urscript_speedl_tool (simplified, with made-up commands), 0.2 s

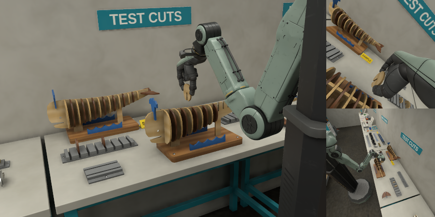R 84 283 1109, 2 100 9, -43 -8 90, 30, tips 20 22 148, 20 90 150, 8 53 76, -13 51 68. Base. Camera 1307, -2 31 95, 100 5 0

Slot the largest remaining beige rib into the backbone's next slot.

speedl(in_tool([-0.217, -0.090, -0.033, 0.00, 0.00, 0.00]), a=5)
rq_move(222)
set_thumb([0.000, 0.000, 0.000])
set_index([0.000, 0.000, 0.000])
set_middle([0.000, 0.000, 0.000])
set_ring([0.000, 0.000, 0.000])
set_base([0.000, 0.000, 0.00])
